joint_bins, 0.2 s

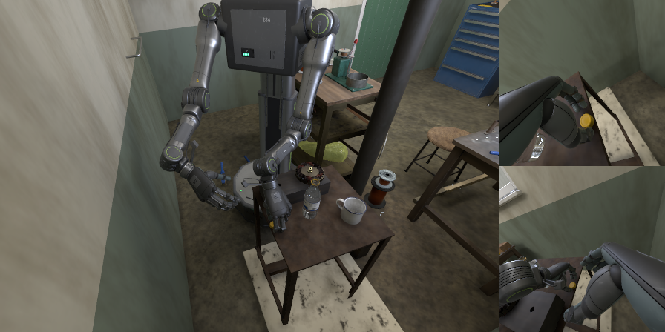R joints 55 -5 33 62 -74 -20, 685 133 914, -58 53 -62, 70 71 -6, 100, tips 18 -3 148, 25 115 150, 5 115 149, -15 116 145, -32 113 127. L joints 17 -1 81 -31 -76 57, 645 293 737, 0 0 -100, -64 -77 0, 44, tips 18 -25 148, 28 -87 149, 7 -87 149, -12 -48 79, -25 -46 71. Torso joints 825. Camera 1166 495 1561, -65 -37 -67, -45 89 -5

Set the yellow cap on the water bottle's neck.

128 128 128 128 128 128 224 128 128 128 128 128 128 128 128 128 128 128 128 128 128 128 128 128 126 128 130 129 99 128 128 128 128 128 128 128 128 128 128 128 128 128 128 128 128
